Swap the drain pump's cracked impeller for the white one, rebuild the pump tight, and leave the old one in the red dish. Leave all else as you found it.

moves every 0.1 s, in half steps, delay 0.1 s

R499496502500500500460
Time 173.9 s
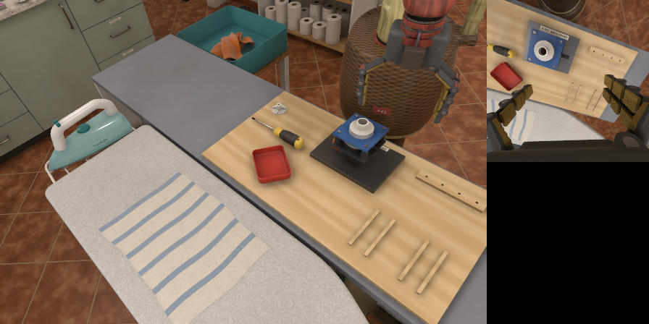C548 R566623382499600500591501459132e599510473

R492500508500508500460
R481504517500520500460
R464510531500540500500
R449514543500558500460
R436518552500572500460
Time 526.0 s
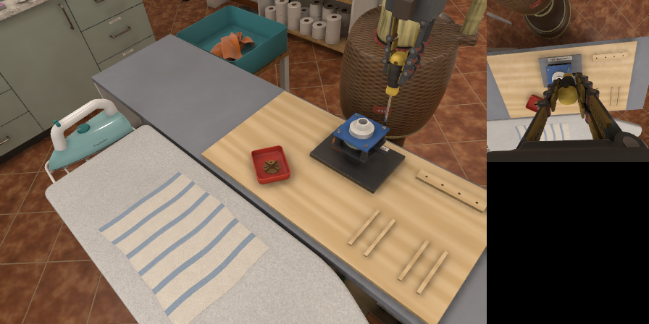C548 R570612404500600501574500433031e606506495

R498498500500374500500
R498498500500374500500
R498496500500374498500
R498496500498374499500
R500496500498374499500
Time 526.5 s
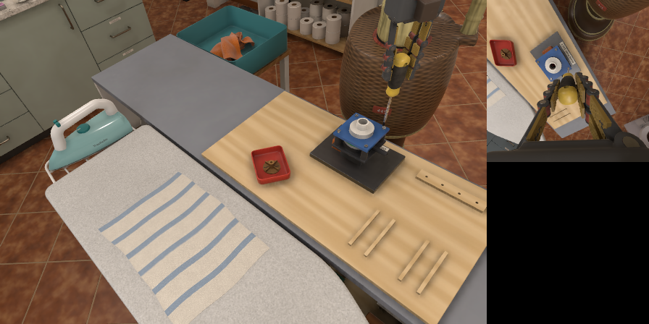C548 R570613404500600501597500525031e606506494

R500496500498374499500
R502496500498374499500
R502496500498382499500
R502502500498422499500
R500506500
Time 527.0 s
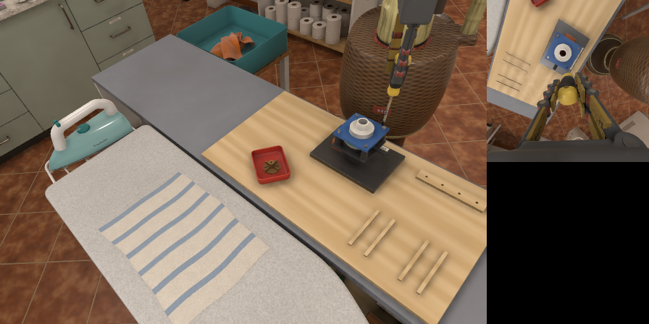C548 R570613403499600502514498599031e606506494

R499506502498494499500
hold
hold
hold
R497488505
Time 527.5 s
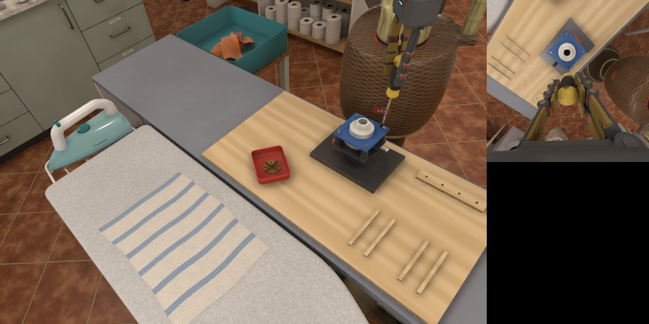C548 R570614403499600501499499600031e606506493

R496482507499500496500
R501482504
R506492499
R507498496
R502502500
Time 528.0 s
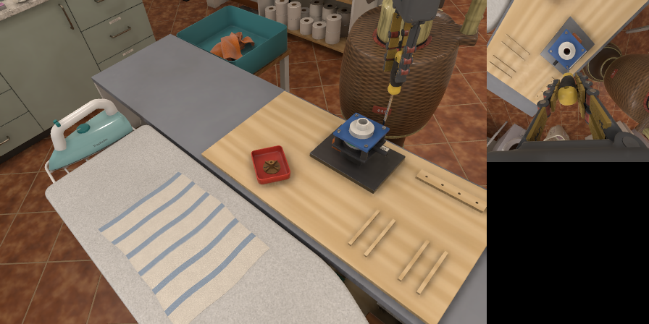C548 R570612403501600501499499600031e606506494

R499506502
R499510504
hold
hold
R499502504
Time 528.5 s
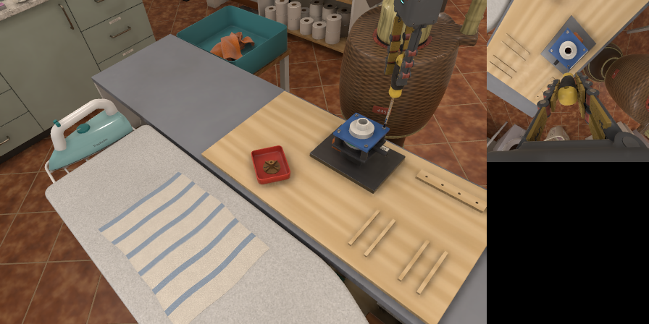C548 R570613402501600500499500600031e606506493

hold
hold
R497502505500548500500
R495502505500596500500
R493502506502624500500
R493502504502628501500
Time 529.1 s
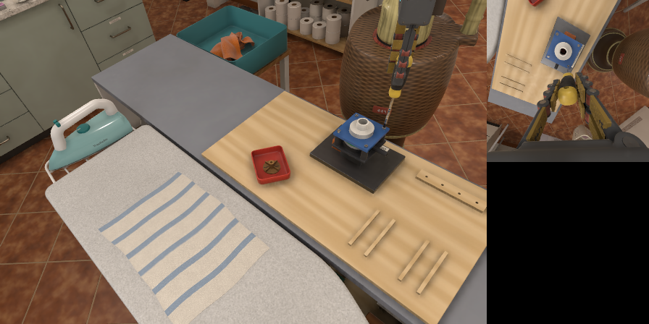C548 R570613403501600499529500596031e606506494

R495502505502628501500
R495502505502628501500
R496502507500628502500
R496502509502628501500
R496502509502628501500
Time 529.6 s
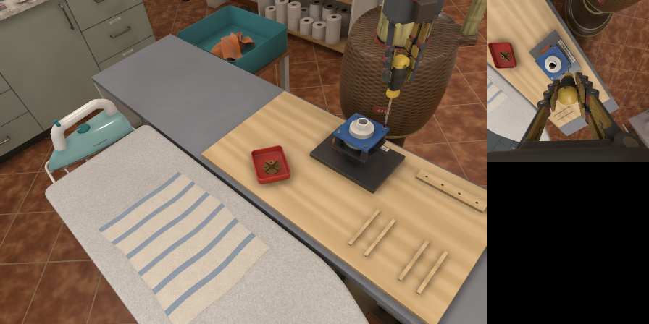C548 R569613403501600499600500507031e606506494

R498502509502628501500
R498502511503626503500
R500502510503626503500
R500502510503628503500
R500502508504628501500
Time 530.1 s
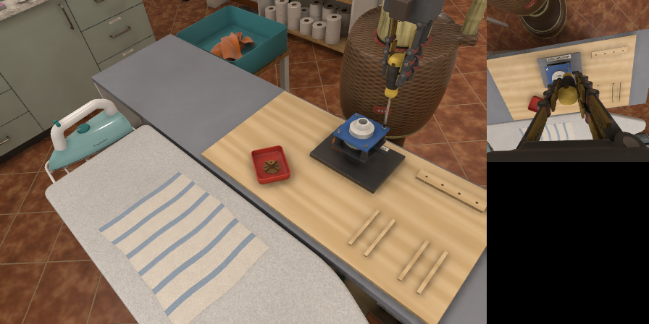C548 R569613404500600499553499415031e606506495

R502502508504628501500
R502502508504628501500
R504502507504628501500
R503502505504626501500
R505502505504626501500
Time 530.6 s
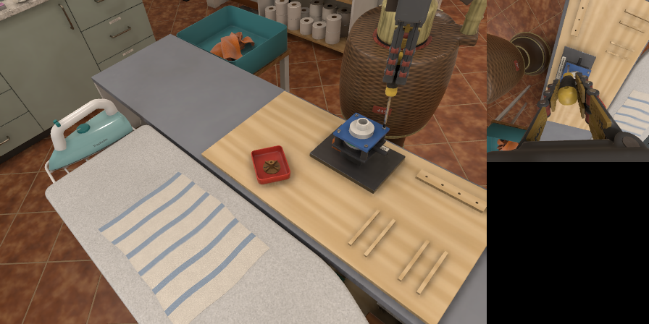C548 R570613404499600500449499414031e606506496

R503502503504628501500
R503502503502628500500
R502502501502620500500
R500496502502580500500
R500492502502526500500
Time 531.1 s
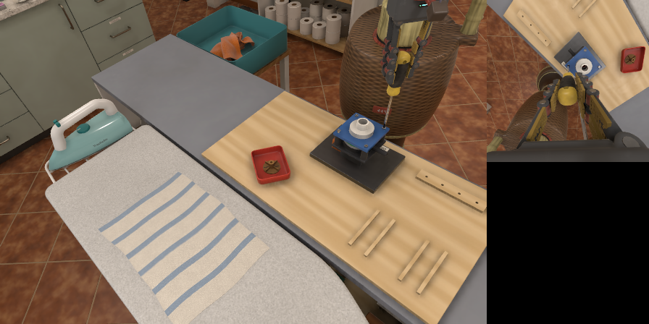C548 R571613404500600501400500502031e606506495

R499492506502458500500
R498494507500408500500
R498496507500380500500
R496496507500376498500
R495496505500374498500
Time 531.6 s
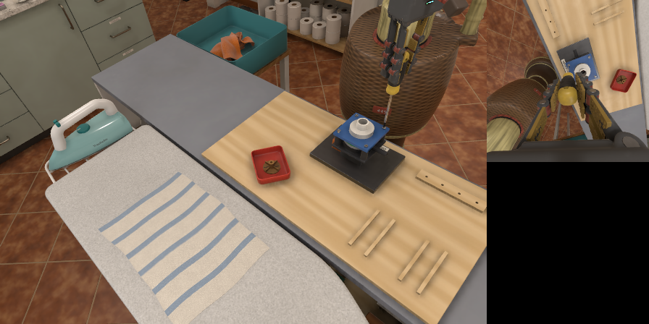C548 R571613404499600501410500457031e606506495

R495498505500374498500
R495498503500374500500
R495498503500374500500
R494498501500374500500
R494498501500374498500
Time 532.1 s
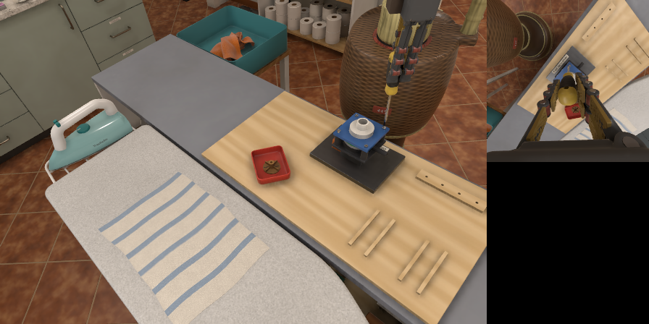C548 R570613405498600500496500400031e607506496

R496498499500374498500
R496498499500374500500
R498498499500374500500
R500498500500374500500
R500496500498374499500
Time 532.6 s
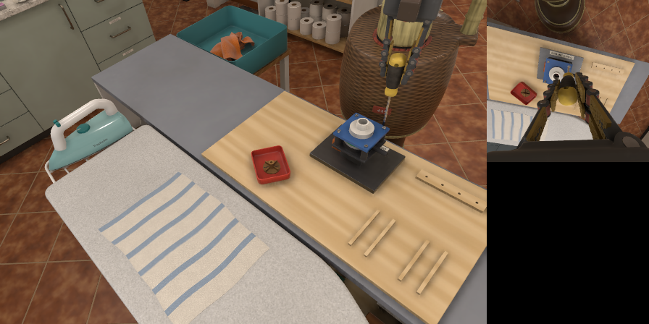C548 R569613404499600500592501460031e606506495

R500496498498374499500
R500496500498376499500
R502496500498374500500
R502496500498374500500
R502496500498374500500
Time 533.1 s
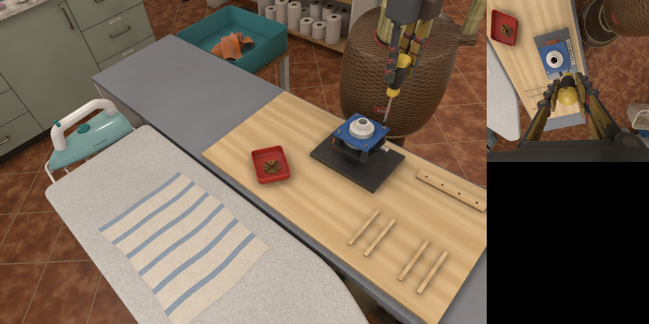C548 R570613403501600500578500563031e606506494

R502496501498374499500
R502496501498382499500
R502502501498422499500
R501506504
R501506504
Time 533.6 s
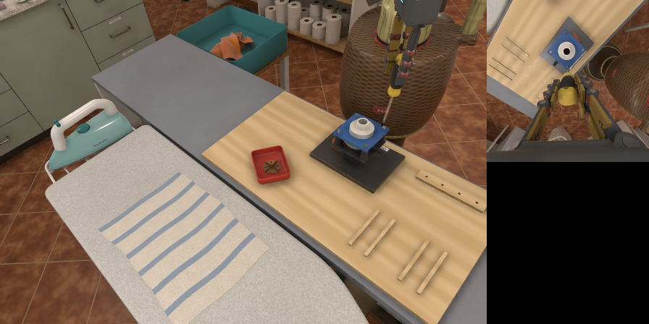C548 R570613403500600502500498600031e606506493

R501500504498500499500
R500496502
hold
hold
R495488505497500497500
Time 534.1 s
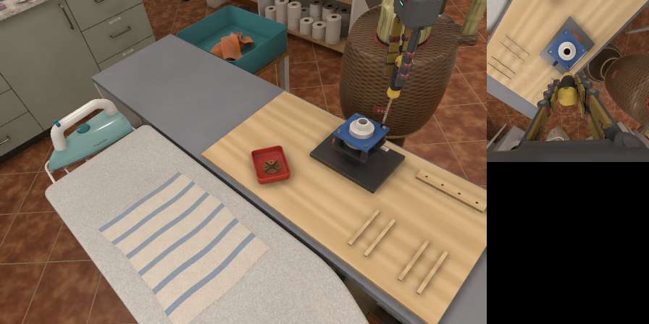C548 R570614403500600501500499600031e606506493

R492480508497500495500
R495482505
R504492499
R507500496502500500500
R504502499
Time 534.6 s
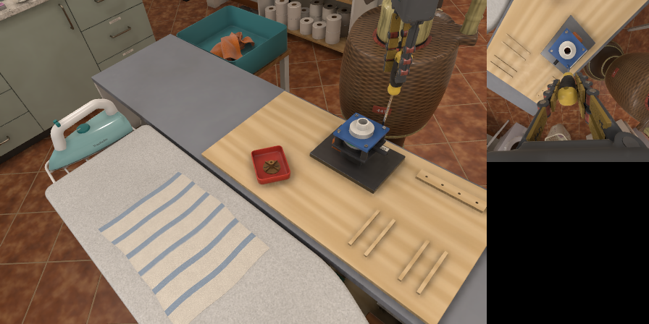C548 R570612403503600500500500600031e606506494

R499506502
R497508505
R499506504
hold
hold
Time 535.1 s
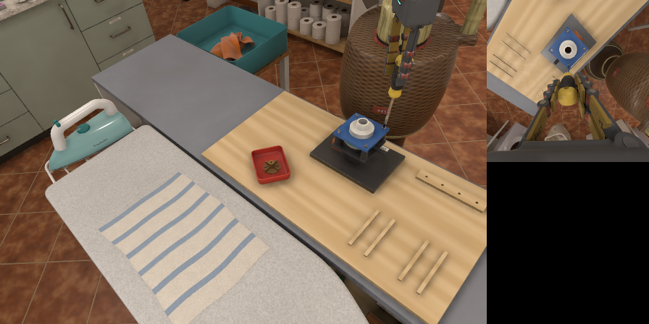C548 R570613402503600500500500600031e605506493

R499502504
hold
R497502505500526500500
R495502505500572500500
R495502503502610500500
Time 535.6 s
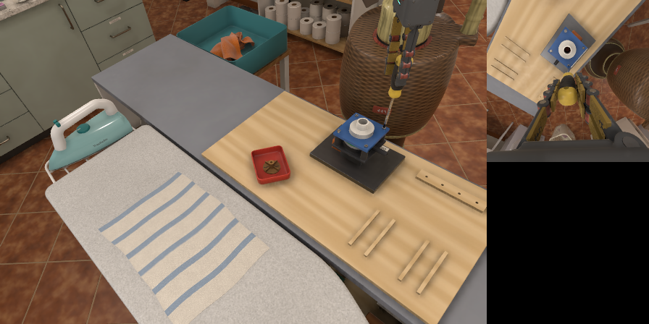C548 R570613402503600500505500600031e605506493

R493502504502624501500
R495502505502628501500
R494502508500628502500
R496502509500628502500
R496502509502628501500
